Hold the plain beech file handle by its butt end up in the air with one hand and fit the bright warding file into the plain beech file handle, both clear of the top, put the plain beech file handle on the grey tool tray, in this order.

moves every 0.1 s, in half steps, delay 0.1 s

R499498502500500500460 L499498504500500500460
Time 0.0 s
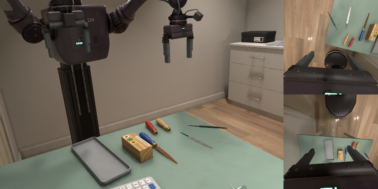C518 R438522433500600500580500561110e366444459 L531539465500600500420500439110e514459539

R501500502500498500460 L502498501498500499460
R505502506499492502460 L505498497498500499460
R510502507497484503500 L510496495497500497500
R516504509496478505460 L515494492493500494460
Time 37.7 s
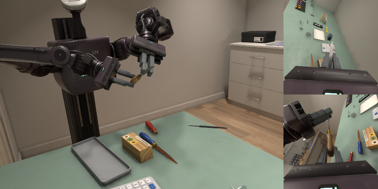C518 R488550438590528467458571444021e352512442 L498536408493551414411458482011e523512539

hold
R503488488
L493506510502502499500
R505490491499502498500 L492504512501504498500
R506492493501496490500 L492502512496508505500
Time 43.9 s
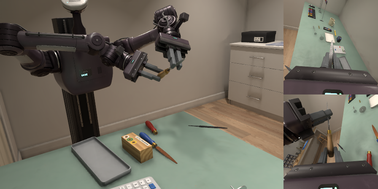C518 R512549448588533465452567444021e384506442 L522536420497551414409464481011e530514553

R499492489512486466500e458546479 L490506505490520533500e516536515
R498490491513486464500e468546482 L487504509490520533500
R498490491513486464500 L489502509489518532500
R499490489513486464500 L490504507489518532500
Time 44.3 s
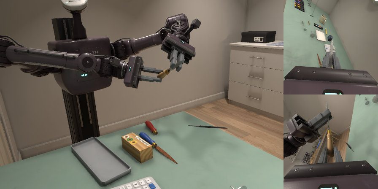C518 R513549448597514479476581447021e376515438 L521536420475540412418443497011e533521556

R499492489513486464500 L491504508489520532500
R499492489512486466500 L490504507489520532500
R497490489509488469500 L489504509492518529500
R497492489501500490500 L491504510500506506500
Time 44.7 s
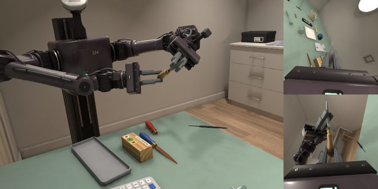C518 R513549448599493492502589453021e374526435 L520536420457524413434426513011e535530557

R497492489492514514500 L493506508509492484500
R496490491488520526500e498450508 L493504510512486472500
R497492489487520530500e507444512 L493506508515484469500
R500494487487520530500 L496508507515484469500
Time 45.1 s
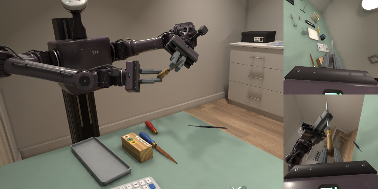C518 R512549448599504485489585449021e374523436 L520536421466532412425434505011e535528558

R500494487487520530500 L496510507517484470500
R499494489485520529500 L496510507517484470500e485454487
R499492489485520529500 L495508509515484469500
R501492490487520530500 L495506509515484469500
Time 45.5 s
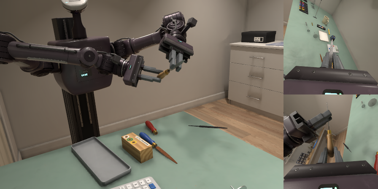C518 R512549448593524471463574444021e377513439 L521537421487547413412453488011e533519556

R501492490488518526500 L496508507514486473500
R501492490497506503500 L492508506506498495500
R501492490505494483500 L491508508497510516500
R500494487505494483500 L492508506497510518500
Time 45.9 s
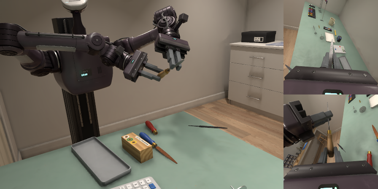C518 R512549448588533465452567444021e384506442 L521537421497551414409464481011e530514554

hold
hold
hold
hold
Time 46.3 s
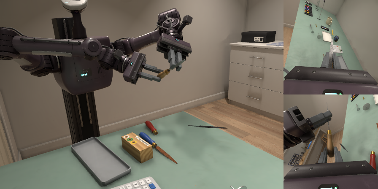C518 R512549448590530468457571444021e381509440 L521537421492549413410459484011e532516555

hold
R500492492 L491506510502504501500
R500490494499502496500 L490506514501506502500
R500490494504496487500 L490506514496510513500
R501492490510488474500e471534485 L488506511492516527500
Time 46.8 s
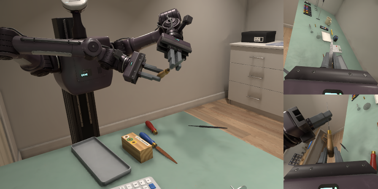C518 R512549449591528469458572444021e381509440 L521536422490548413411457487011e532517556

R501494488512486466500 L488508507491520531500
R500490487512486466500 L488506507490520533500
R500490487512486466500 L487504509490520533500
R499490489513486464500 L488504511489520532500
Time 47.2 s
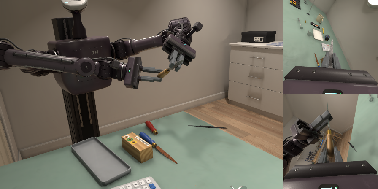C518 R513549449598511483482583448021e374518437 L520536422469536412422437502011e535525559

R500490487513486464500 L489504509489520532500e506542500
R498490487509490469500 L491506510492518529500e503532497
R498490487501502490500 L491506510500506506500
R498492487492514514500 L493508510509494482500
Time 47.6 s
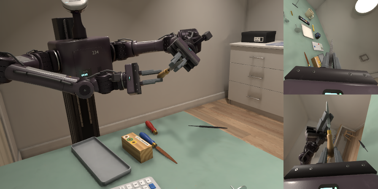C518 R513549449599492494504589454021e374528435 L520537422454521414437424515011e536533559

R497488489488520526500 L491504510515488471500
R498490487488522528500e507446512 L493506510515484469500
R500492485487520530500 L496510507515484469500
R500494485487520530500 L496512507515484469500
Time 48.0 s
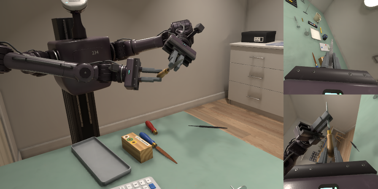C518 R512549449598511482481583447021e374520437 L520536423470536412421439502011e535526560

R500492485485520529500 L493510508517484470500
R500490487486518525500 L493508508514486473500
R500490487497506503500 L491508508506498495500
R501490488506494479500 L491508508496512520500e507516506
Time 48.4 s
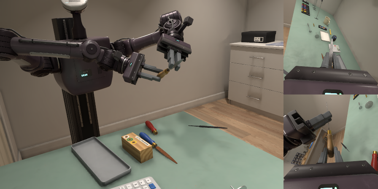C518 R512549449591528470460572444021e379510440 L520537423488547413411456488011e533519558

R502494486511488468500 L492508506491518531500e511530512
R500492487512486466500 L490508507491520531500e512544508
R499490489513486464500 L486504511490520533500e510544503
R499488489513488464500 L488504511490520533500
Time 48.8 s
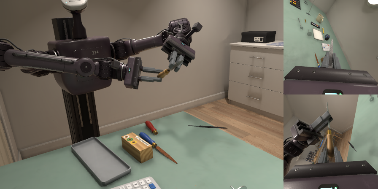C518 R513549449598510483482583447021e374518437 L520537423469535412422438502011e535524560

R498490487513488464500 L489504509489520532500
R498490487511490470500 L491504510490518528500
R498492487500502492500e506504500 L491506510500506506500
R498492487492514514500 L493508510509494482500
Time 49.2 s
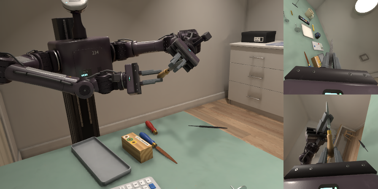C518 R513549449599492494504589454021e374528435 L520537423454521414437424516011e536533560

R497488489488520526500 L492504512515486471500
R498490487488520528500 L493506510515484469500
R498492485485520529500 L496510507515484469500
R501494484485520529500 L496512507517484470500
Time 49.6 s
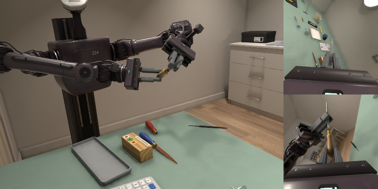C518 R512549449598511482481583447021e374520437 L520537423470536411421439502011e536527560

R502492486487522530500 L495510509517484470500e487454488
R500490487489520524500 L493508508514488473500
R501490490498506501500 L491508510506500495500
R501492488506492479500 L491510508496512520500
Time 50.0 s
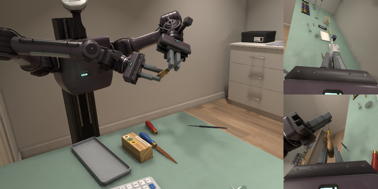C518 R512549449591528470460573444021e379510440 L520537424488547413411456489011e533518559

R502494486511486470500 L490510505491518531500
R500490487512486466500 L488506507490518533500
R499490489513488464500e489548486 L486504511490520533500
R497490489513488464500 L488504511490520533500
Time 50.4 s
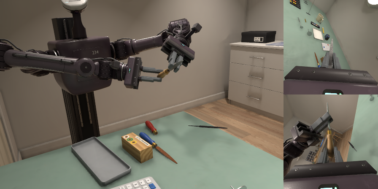C518 R513549449598510483482583448021e374518437 L520537423469535412422437502011e535525560

R500490487512488466500 L491504510489520532500
R498490485509490469500 L491504510490518526500
R498492487501502490500 L491506510500506506500
R496490486492516514500 L491508510511492483500
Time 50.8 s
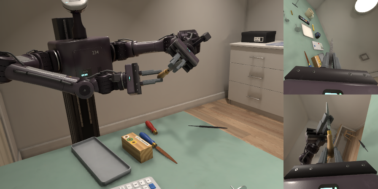C518 R513549449599492494505589454021e374528435 L519537424454521414437424516011e536534560

R495488488488520526500 L493504510515486471500e496458501
R498490487488520528500 L493506510515484469500e494454500
R500494485487520530500 L496510507515484469500
R500494485485522529500e524446517 L496512507517486470500
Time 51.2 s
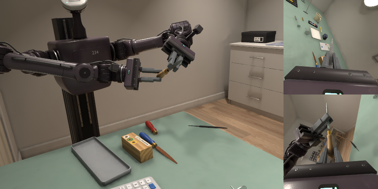C518 R512549449598511482481583447021e373520436 L519537424470536411421439502011e536527561

R502492486485520529500e534446520 L495510509517484470500
R501490488486518527500 L495508509515484471500
R500490487491514516500 L491508508511492483500
hold
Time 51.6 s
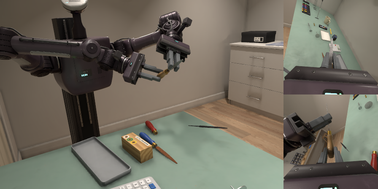C518 R512549449590529469458571444021e379509440 L520537424490548413410457487011e533518559

hold
hold
hold
hold
R501490490 L492508512
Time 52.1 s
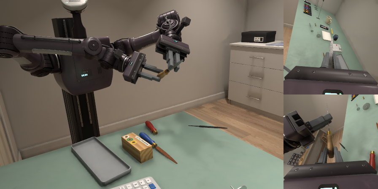C518 R512549448590531468456570444021e381508441 L520538424491549413410458486011e533517558

R500490492499502496500 L492508512501504504500
R500492492504496487500 L490508512497510516500
R501492490510488474500 L489508509493516525500
R501492488512486466500 L488508507491520531500
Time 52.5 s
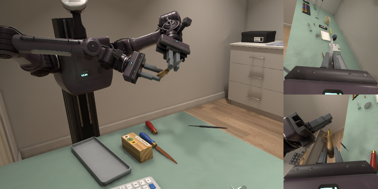C518 R512549449591528471460572444021e379509440 L520538425486546412412454489011e534519560

R500490487512486466500 L487506509490520533500
R499490489512486466500 L488504511490520533500
R499490489513488464500e495548488 L488504511490520533500e508536500
R498490487513488464500 L489504509489520532500e503538497
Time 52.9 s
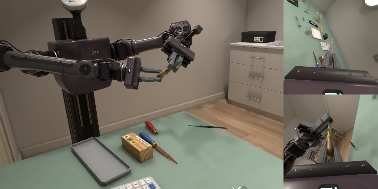C518 R512549449599509486485584448021e373520436 L519538425466533412424435505011e536528562

R498490485511490470500 L491504510490518526500e502536494
R498492485500502492500 L493506508501506504500e502510499
R498492487492514514500 L493508510511494483500e498474501
R495488488488520526500 L492506512514486473500
